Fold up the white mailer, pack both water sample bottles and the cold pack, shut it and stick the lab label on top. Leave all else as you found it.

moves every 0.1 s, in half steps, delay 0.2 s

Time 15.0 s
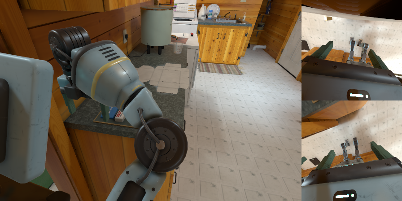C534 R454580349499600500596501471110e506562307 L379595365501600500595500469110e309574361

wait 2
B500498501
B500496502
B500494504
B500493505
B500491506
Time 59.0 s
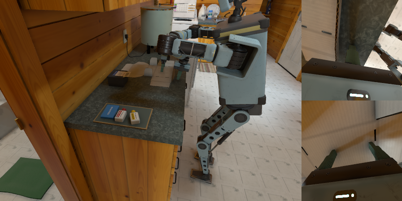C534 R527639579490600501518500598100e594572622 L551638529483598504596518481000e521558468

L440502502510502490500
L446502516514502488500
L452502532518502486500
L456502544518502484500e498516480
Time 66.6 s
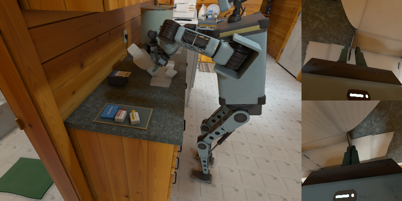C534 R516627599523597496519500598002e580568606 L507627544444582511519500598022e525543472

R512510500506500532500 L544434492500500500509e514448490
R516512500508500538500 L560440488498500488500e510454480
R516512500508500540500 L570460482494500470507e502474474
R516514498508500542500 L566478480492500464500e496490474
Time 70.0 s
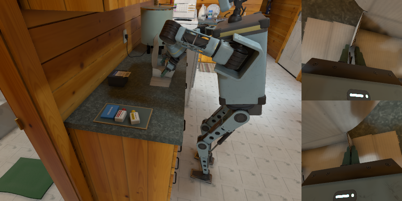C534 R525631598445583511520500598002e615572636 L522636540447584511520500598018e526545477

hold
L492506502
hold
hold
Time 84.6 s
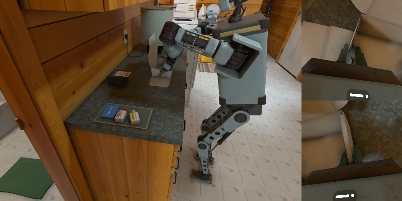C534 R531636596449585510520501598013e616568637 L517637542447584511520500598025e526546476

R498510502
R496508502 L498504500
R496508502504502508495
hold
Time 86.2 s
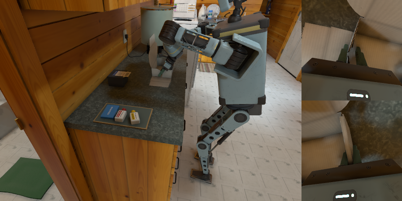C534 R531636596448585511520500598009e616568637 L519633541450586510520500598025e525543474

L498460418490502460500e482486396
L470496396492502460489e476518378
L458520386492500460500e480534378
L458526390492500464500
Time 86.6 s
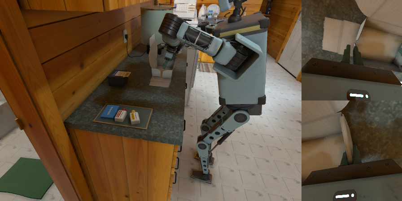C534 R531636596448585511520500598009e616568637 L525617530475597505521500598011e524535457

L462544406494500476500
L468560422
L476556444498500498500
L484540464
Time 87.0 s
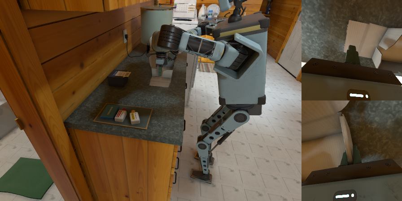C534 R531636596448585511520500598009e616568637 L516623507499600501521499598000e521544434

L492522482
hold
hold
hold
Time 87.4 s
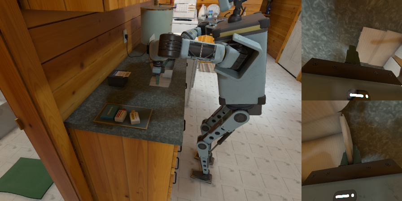C534 R531636596448585511520500598009e616568637 L513631498500600500521500598000e521549427

hold
L500518504
L500534506e494512516
L502538506e494512516
L500526506
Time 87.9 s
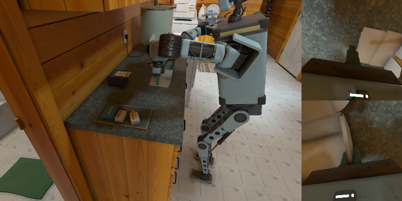C534 R531636596448585511520500598009e616568637 L513633498500600500521500598000e521549427

L500518504
L500516502
L500510502
hold
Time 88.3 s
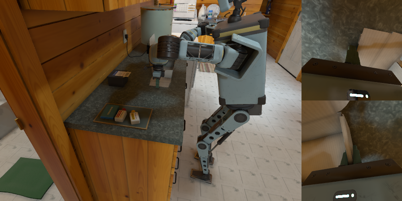C534 R531636596448585511520500598009e616568637 L513639500500600500521500598000e520552430

hold
L502506512
L504502520500500502500
L504496522504500512500
L502488512506500522500
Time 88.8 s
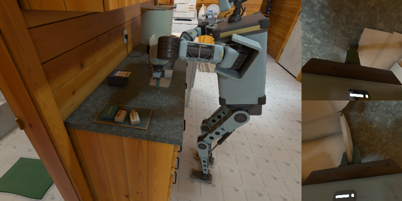C534 R531636596448585511520500598009e616568637 L513639500500600500521501598000e520552430

L502480510512502526500
L502476512516502522500
L502474516524500510500e510488464
L504474520532500498500
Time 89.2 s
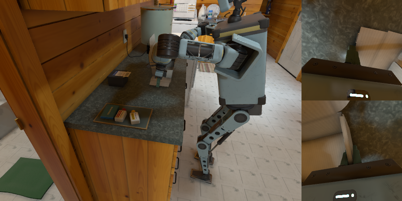C534 R531636596448585511520500598009e616568637 L513637502486599503521500598000e520550431

L506476524540500492500
L508482528544500490500
R498512498 L510484536546502490500
L512488544548502490500
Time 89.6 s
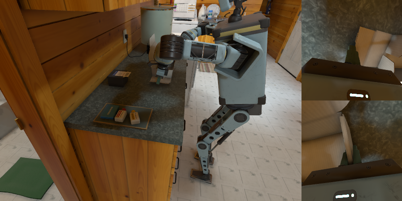C534 R531636596448585511520500598009e616567637 L514632504484596522520481596000e523550420

L512504548546500490500
L508514540542500490500e506542476
L506528532536500492500e502540488
L504538526528500494500e500542496
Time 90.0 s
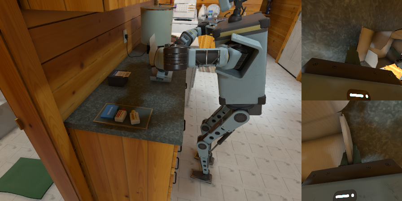C534 R531636596448585511520500598009e616568637 L516630511490585552518450585000e526557410

L508536532518502494500e494536510
L510526538508502496516
L512510540506502496500
L504488536508502498538
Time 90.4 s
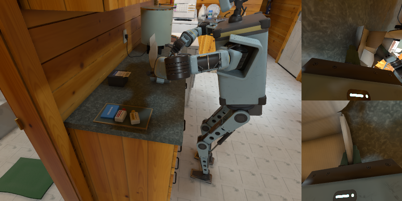C534 R532636597448585511521499598009e617568637 L516633514492572569515433572000e527563406

L500466526510500500500
L504466530508500500531
L506474540506500498500
L508482546504500498524
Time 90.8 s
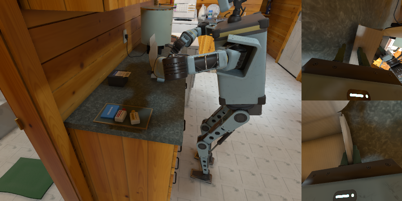C534 R532636596448585511521500598009e616568637 L518631520494568573515428568038e526565409

L508490546502500500500
L508488548500500500483e484500542
L510478552e482488550
L510470558498500500486
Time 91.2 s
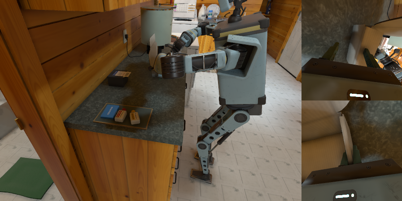C534 R532636596448585511520500598009e616568637 L519626529495565576514425565076e523566414

L508482550492500502500
L504496536486500504500
L500502518
hold
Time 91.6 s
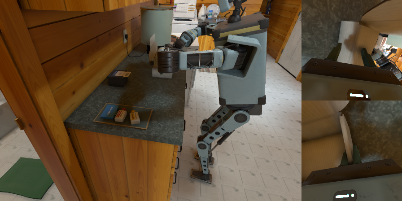C534 R532636596448585511520500598009e616568637 L522621540495567574514427567061e520564425

L498502500498500500500
hold
hold
hold
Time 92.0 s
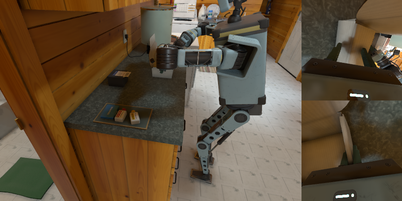C534 R532636596448585511520500598009e616568637 L522621542494570571515430570061e519562429

hold
L500514504486498504497
L500526508470496506500
L498530508462498508493e496464572
L498528506462500508489e500462574
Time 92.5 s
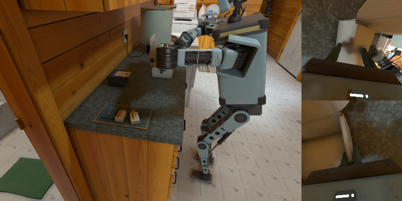C534 R532636596448585511520500598009e616568637 L522622543493573568515433573060e518561431

L496526502462500508500
L496526498462500508494
L496526498462500508500
L498526500462500508495
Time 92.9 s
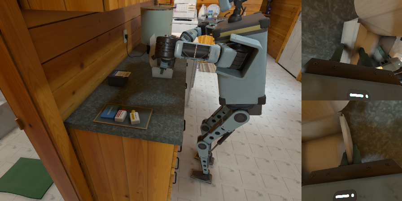C534 R531636596448585511520500598009e616568637 L522627544488588546518456588048e518554446

L498526498460500508500
L496528498460500508493e518492578
L496528496470500506495e516498560
L496526494482500506490
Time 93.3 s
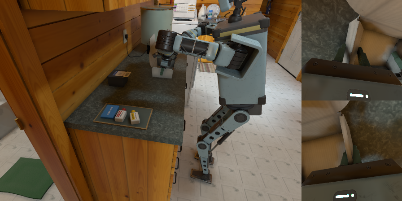C534 R531636596448585511520500598009e616568637 L522632543483596520519484597037e520552462

L496516490496500522493
L494502490506500540485
L496494494510500548500
L498490496510500546490e518476532
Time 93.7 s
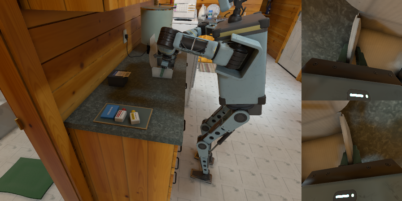C534 R531636596448585511520500598009e616568637 L522636542474596505520500598023e523550471

L498492496506500528500e512484522
L500498500504500510496
hold
L498500502
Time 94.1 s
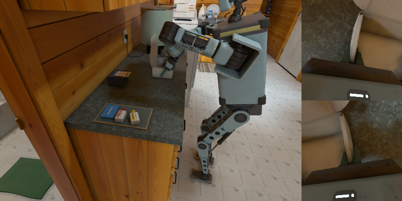C534 R531635596446584510519500598009e617568637 L521635540448585510519500598011e525546475

L498506502500502504500
L500516502500502504497
L500522502
L500528502
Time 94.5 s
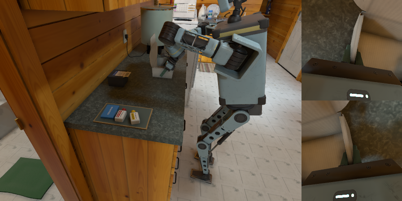C534 R531635596447584510519500598009e616568637 L521635540448585510519500598009e525546475

L500530502
hold
hold
L500536502
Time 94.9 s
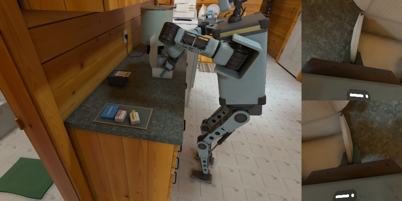C534 R531636596448585510519500598009e616568637 L521635540448585510519500598009e525547475

L500542502
hold
L502542502
hold
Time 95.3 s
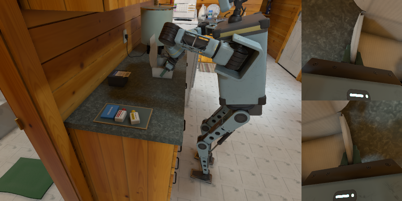C534 R531636596448585510519500598009e616568637 L521635540448585510519500598009e525547475

L502540502500502502504
hold
hold
hold
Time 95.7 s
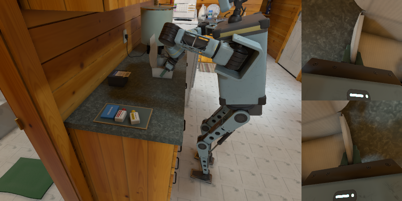C534 R531636596448585510519500598009e616568637 L521636540448585510519500598012e525547475

hold
hold
hold
R498498504500502504515 L496504498498500510511e508492514
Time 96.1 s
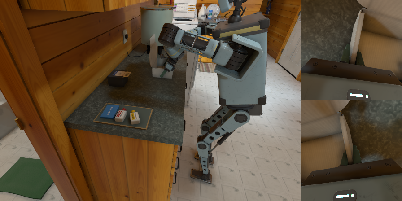C534 R531636596448585510519500598009e616568637 L522637541451586511520498598013e524548474

R502482504 L500474498
R520450500e522472508 L518442496
R542426492 L540420492
R554416488 L552416486
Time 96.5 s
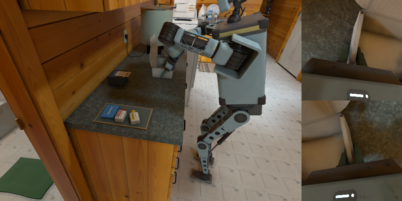C534 R531634596448585510520500598023e617567638 L521635540450586510520500598024e525546475

R550426490 L550424488500498502500e522446498
R530456494 L530456494
R510488498 L510488500
hold
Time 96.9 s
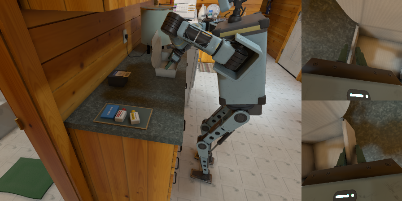C534 R541617594446584511520500598024e625560640 L531617538447584511520500598024e528534473

hold
hold
hold
hold
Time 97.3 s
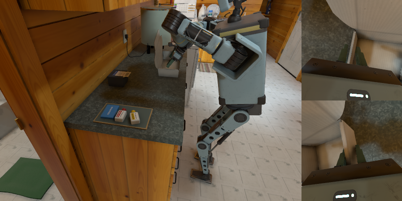C534 R542616594446584511520500598024e626559641 L532615538447584510519500598024e529532473

hold
R500504500 L500504500
R500504500 L502504500
R500504500
hold
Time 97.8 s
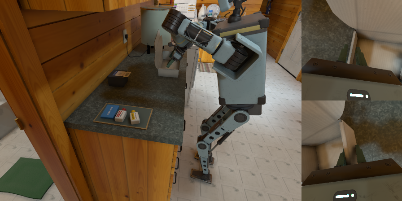C534 R542616594446584511520500598024e626559641 L532616538447584510519500598024e529532473

hold
R486524504
R472548506
R466560508
R468556508500498500500e474520492
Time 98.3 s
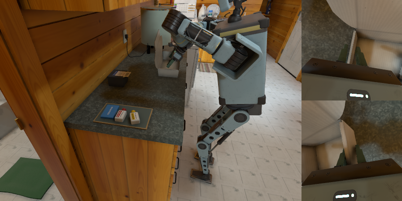C534 R541617594446584511520500598024e625560640 L533616538447584510519500598024e529532473

R472548506
R476538504
R482528502
R490522502
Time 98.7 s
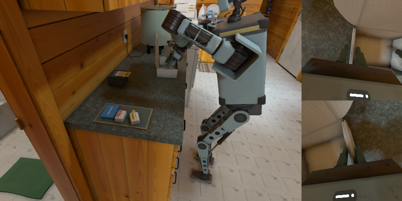C534 R535629596447584510519500598024e620564639 L533616538447584510519500598024e529533473

R494512502
R498506500
hold
hold
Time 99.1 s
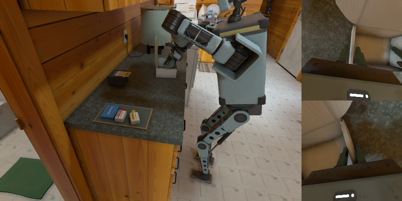C534 R532634596447584510519500598024e618567638 L533616538447584510519500598024e529533473

R506504502500488500490
R510506504500478500490
R510508506500484500484
R508506504
